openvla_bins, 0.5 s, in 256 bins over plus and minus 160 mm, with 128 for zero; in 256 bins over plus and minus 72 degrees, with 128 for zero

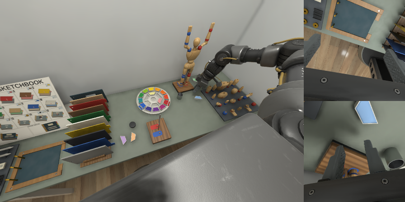R 305 -84 790, -22 51 83, -42 72 -55, 34. L -569 110 328, 0 60 80, 91 -34 25, 110. Base. Head -25 53. Camera 638, 0 -60 -80

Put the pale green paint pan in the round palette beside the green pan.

159 61 182 131 134 144 79 128 128 128 128 128 128 255 128 128 128 128 128
